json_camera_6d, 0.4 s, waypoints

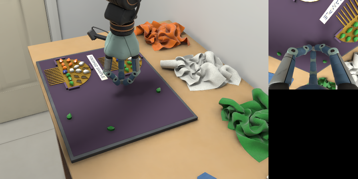R -35 -29 784, -4 77 63, 83 -33 45, 9, tips 0 -13 147, 11 6 147, -11 6 147. Base. Camera 1335, 3 -77 -63
{"arm": {"position": [-0.035, -0.029, 0.784], "rotation": [-0.551, -0.543, 0.634, 0.834, -0.325, 0.446], "gripper": 0.009, "thumb": [0.000, -0.013, 0.147], "index": [0.011, 0.006, 0.147], "middle": [-0.011, 0.006, 0.147]}, "base": [0.000, 0.000, 0.000]}

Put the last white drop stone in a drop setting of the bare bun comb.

{"arm": {"position": [-0.123, -0.080, 0.842], "rotation": [-0.462, -0.580, 0.671, 0.886, -0.270, 0.378], "gripper": 0.000, "thumb": [0.000, -0.010, 0.147], "index": [0.008, 0.005, 0.145], "middle": [-0.008, 0.004, 0.145]}, "base": [0.000, 0.000, 0.000]}
